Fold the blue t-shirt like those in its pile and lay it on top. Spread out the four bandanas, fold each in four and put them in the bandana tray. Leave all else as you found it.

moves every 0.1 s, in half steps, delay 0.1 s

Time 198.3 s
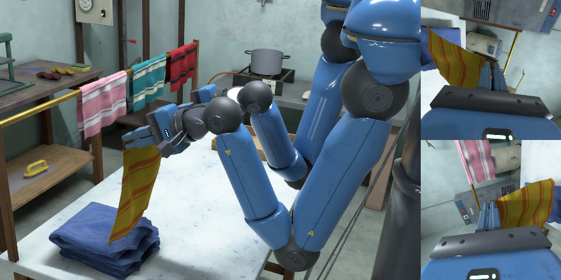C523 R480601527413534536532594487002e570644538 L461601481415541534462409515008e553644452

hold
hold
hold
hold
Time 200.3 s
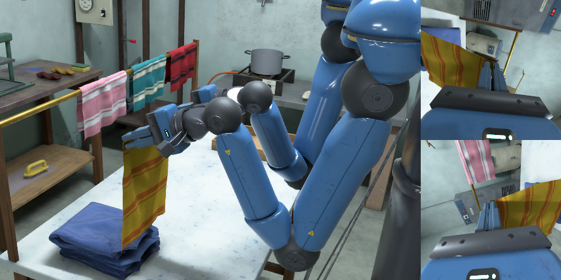C523 R480601527413534535532594487002e570644538 L461601481415541534462409515008e553644452

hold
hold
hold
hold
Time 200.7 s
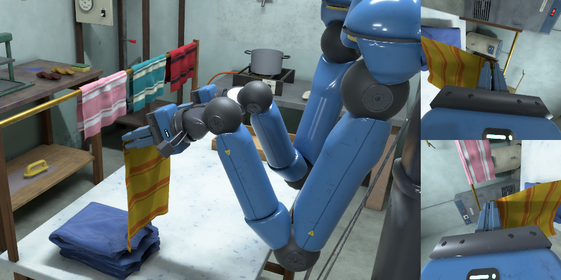C523 R480601527413534535532594487002e570644538 L461601481415541534462409515008e553644452

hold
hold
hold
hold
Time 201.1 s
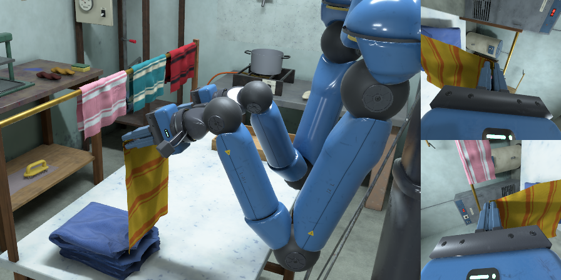C523 R480601527413534535532594487002e570644538 L461601481415541534462409515008e553644452

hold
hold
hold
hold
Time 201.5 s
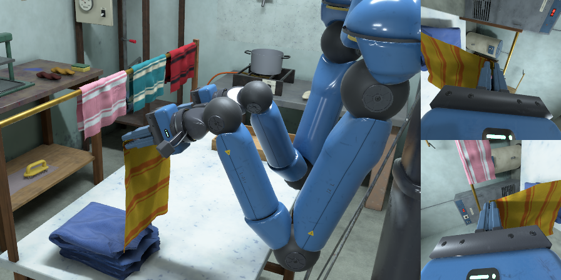C523 R480601527413534535532594487002e570644538 L461601481415541534462409515008e553644452

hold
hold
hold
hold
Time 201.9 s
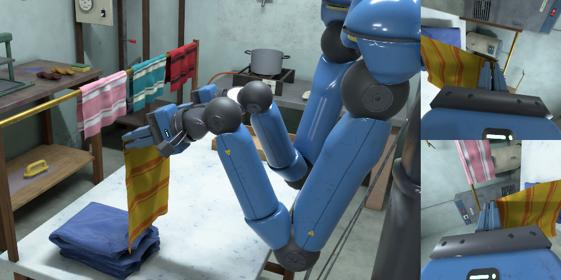C523 R480601527413534535532594487002e570644538 L461601481415541534462409515008e553644452

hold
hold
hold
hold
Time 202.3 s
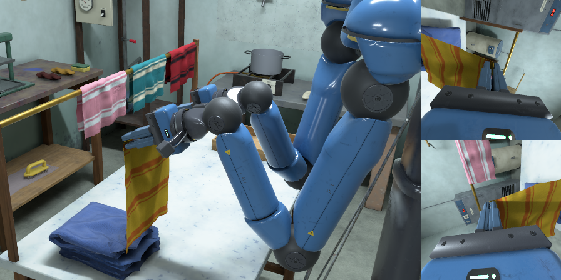C523 R480601527413534535532594487002e570644538 L461601481415541534462409515008e553644452

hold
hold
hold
B500499500
B499493495
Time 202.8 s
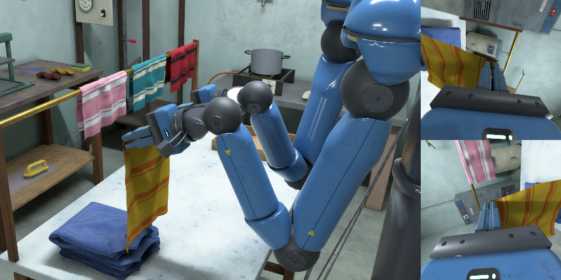C523 R480601527413534535532594487002e570644538 L461601481415541534462409515008e553644452

B499482485
B498470475
B496460467
B495453460
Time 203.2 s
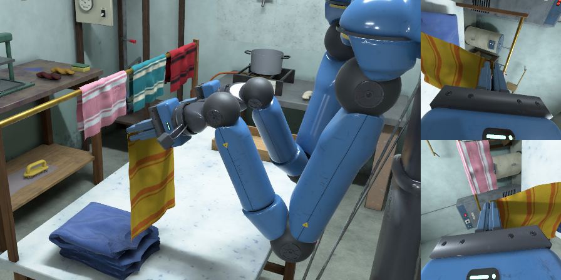C523 R484601542415534541531594486002e573644546 L462601497418541540463409517008e552644461

B495450457
B495450458
B496454461
B497461466
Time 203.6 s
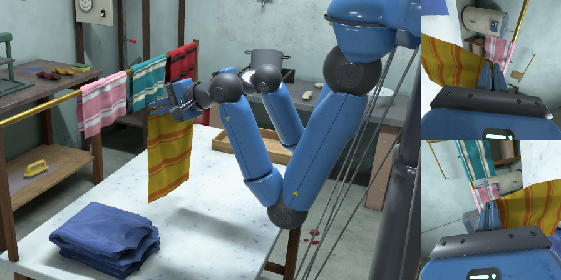C523 R497601581421534551529594481002e585644571 L469601539423541549466409522008e554644489

B497470474
B498481483
hold
hold
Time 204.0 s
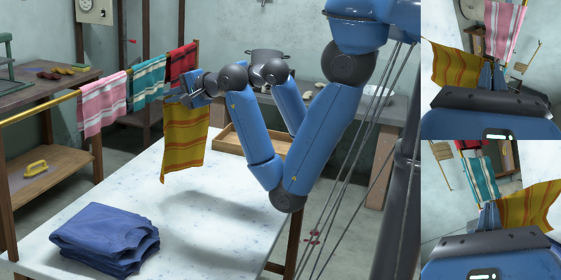C523 R506601600425534556527594479002e594644586 L475601560427541554468409525008e556644507

hold
hold
hold
hold
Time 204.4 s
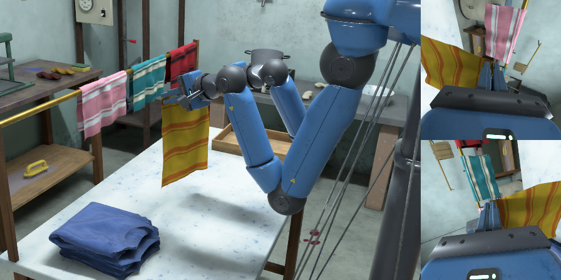C523 R504601597425534556528594480002e594644586 L474601557427541555467409524008e556644507

hold
hold
hold
hold
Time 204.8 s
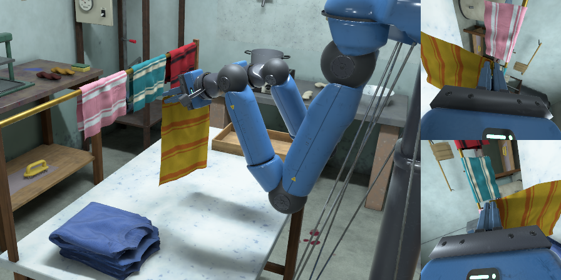C523 R505601598425534556527594479002e594644586 L475601558427541555467409525008e556644507

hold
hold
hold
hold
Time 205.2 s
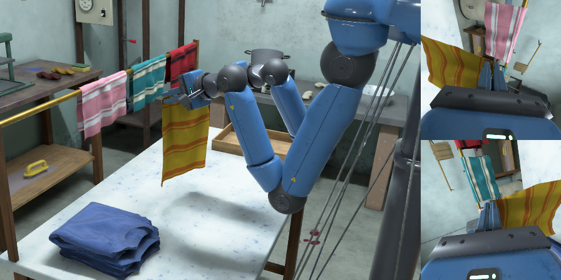C523 R505601598425534556527594479002e594644586 L475601558427541555467409525008e556644507

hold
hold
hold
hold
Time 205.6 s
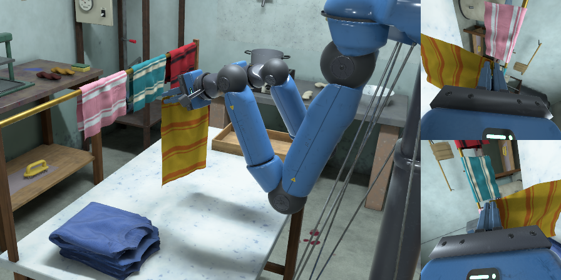C523 R505601598425534556528594479002e594644586 L475601558427541555467409524008e556644507

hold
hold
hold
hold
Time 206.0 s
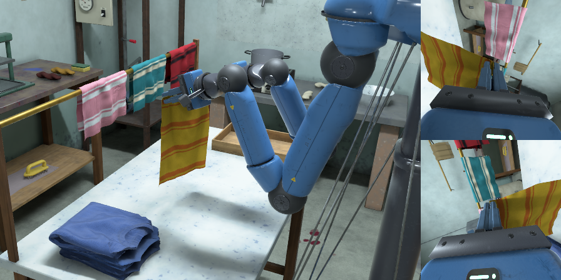C523 R505601598425534556527594479002e594644586 L475601558427541555467409525008e556644507

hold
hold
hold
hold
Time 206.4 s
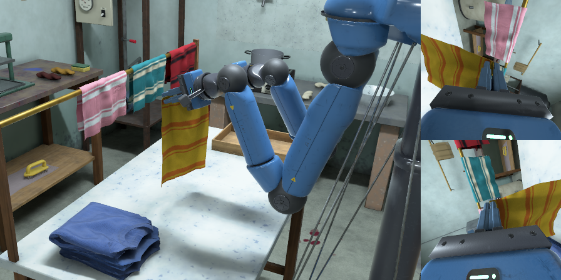C523 R505601598425534556527594479002e594644586 L475601558427541555467409525008e556644507

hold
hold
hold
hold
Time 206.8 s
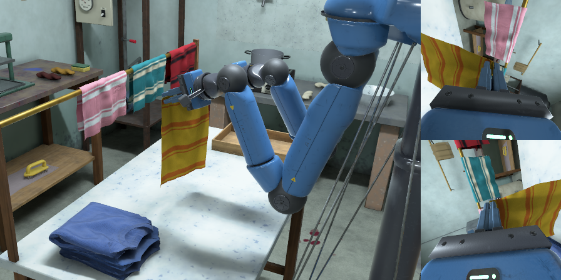C523 R505601598425534556527594479002e594644586 L475601558427541555467409525008e556644507

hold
R494500502499496498500 L500500500499496498500
R487502505498494496500 L497502499499494498500
R480504508497490497500 L496506500498490496500
R474508511496486495500 L493508499497486497500
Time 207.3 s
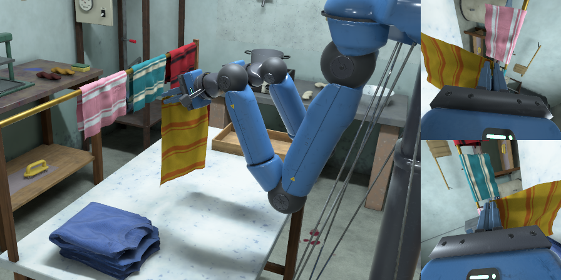C523 R503602599424536554530593480002e593643586 L474602558426542552466409524008e556644507

R468508513495482493500 L492508497496482495500
R464508512495480493500 L495510498498480494500
R464510512495478493500 L495510498498478494500
R463510511496478491500 L494510496498478494500
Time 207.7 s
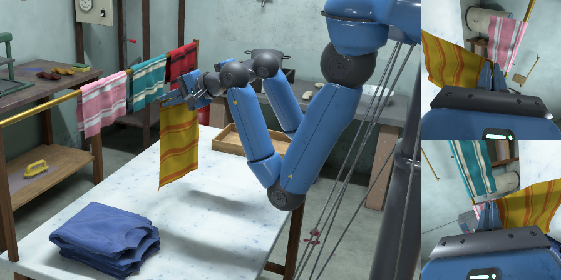C523 R495604602419541541537591481002e590643589 L473604557421546540459411520008e556644510

R465510510496480491500 L496510495498480494500
R466512507497480493500 L496512495497480493500
R466512507497480493500 L497512497497480493500
R467512509496480491500 L499510498498480494500
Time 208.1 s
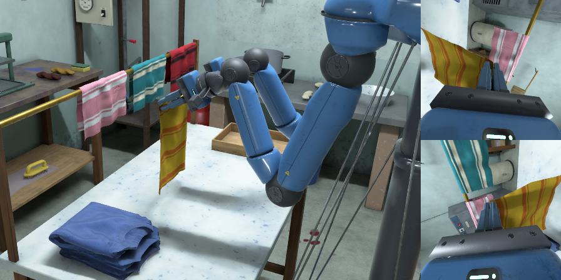C523 R487606604416548527545588486002e586642593 L472606556418551526452414515008e555643513

R469510508496480491500 L499510498498480494500
R470512506499480492500 L498512496499480492500
R467512503499478492500 L500512496501478491500
R465510499500476489500 L501512497501478491500
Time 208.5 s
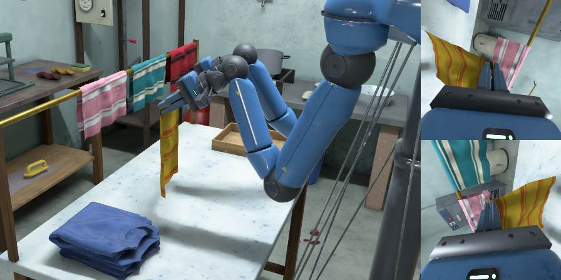C523 R480609605417554513553584492002e580640596 L471609556418555512445417508008e554642517

R464508495500476489500 L503510497499476492500
R461510494500476489500 L504510494499476492500
R463512493500474489500 L504512494501476493500
R466512490500476489500 L507512495501476493500
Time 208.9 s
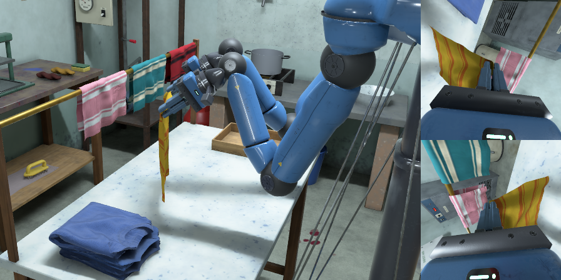C523 R471612604421561497561579503002e573636600 L472612555420560498440420497008e552640522

R470512490500478489500 L509514494501478491500
R475514493501482491500 L509516494500482494500
R483518494501488493500 L511518495500486494500
R492522497501492493500 L514520497500492494500
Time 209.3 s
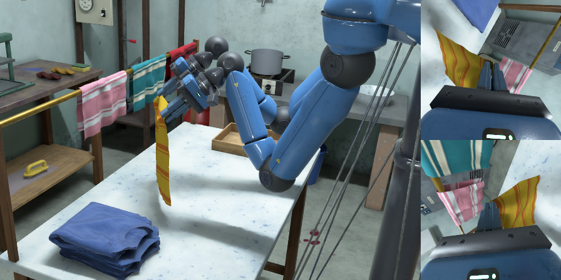C523 R465615602427566485565575513002e566631603 L474615554425564486437423487008e552639525

R512530502502496495500 L522528500500496496500
R530540505500498496500 L534540504500498496500
R542546507500500496500 L542546509501500493500
R545548510502500495500 L543550511503500492500
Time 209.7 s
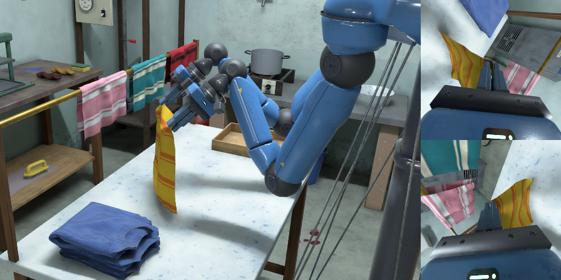C523 R468623603430569484568572515002e569633604 L479623554428568483434426485008e556641522

R543550511 L543550511503500492500
R541548509501500497500 L541548509501500491500
R541546509500500496500 L538546508501500491500
R541546509500500496500 L540546508503500490500
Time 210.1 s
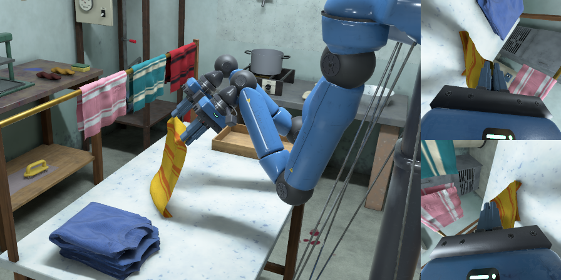C523 R478634605432571485570570516002e580639603 L489634557432572484430431484008e562644517

R541546509501500497500 L541546509503500490500
R540544508501500497500 L541544509503502490500
R540544508500500496500 L540544508503500490500
R541546509500500496500 L541544509502500488500
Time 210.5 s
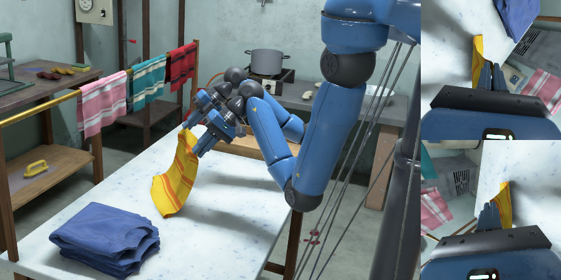C523 R487644607434573485571568516002e591643602 L498644558438577486425436483008e568646512

R541546509501500497500 L541546509502500488500
R542546509503500497500 L541546509504500490500
R542544509502500495500 L541544509504500490500
R541544509500500496500 L542544509504500488500
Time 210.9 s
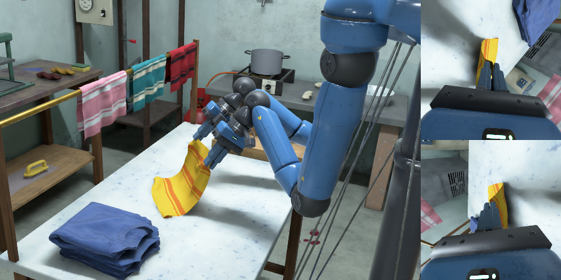C523 R496654609435575486573566517002e602646600 L507654561444582488420443481008e571647507

R541544509500500496500 L542544509506500487500
R542544509501500493500 L541544509506500489500
R542544509501500493500 L541544509506502489500
R542544509502500495500 L542544509506502487500
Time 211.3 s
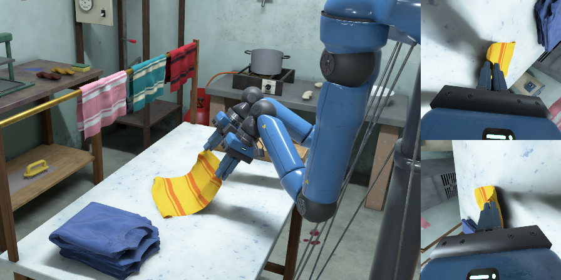C523 R506666612439578486576563517002e614647598 L517666563452588491415452480008e575647501

R542542509502500495500 L544542508506500487500
R543542511501500493500 L545540510506500487500
R545542510503500490500 L543540511507502486500
R548540511503500490500 L545540510507502486500
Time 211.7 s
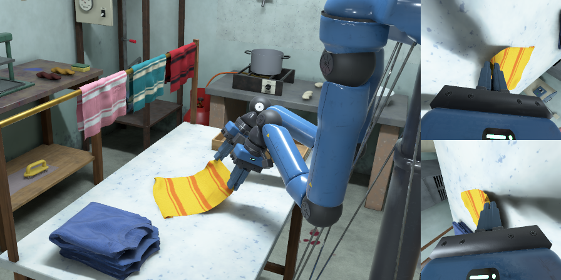C523 R516675614443581487579558518002e622647595 L527675565461592496410461478008e577647497

R548538511503500490500 L547538509507500484500
R545536510503500490500 L546536512507500484500
R542534509503500490500 L543534511507502486500
R538528508501500493500 L537528507506502489500
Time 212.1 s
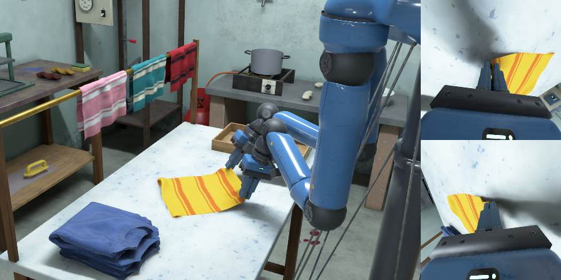C523 R525682616448585488583553519002e628647592 L536683567470596500407471477008e578647495

R528520506500500496500 L528520506505500491500
R519514503500500496500 L519514505504500494500
R510508503
hold
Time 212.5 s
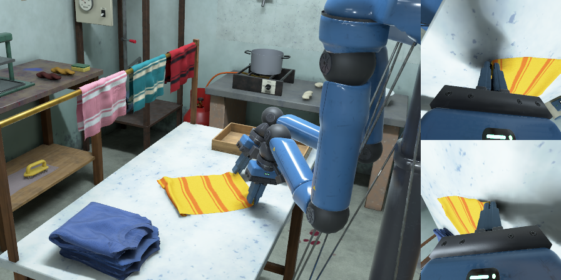C523 R531687617451587489584550519002e631646590 L542687568476597503405477476008e579647492

L500500500
hold
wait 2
R493490499501500502500 L493490499499500503500
R483480496499500503500 L483480496497500508500
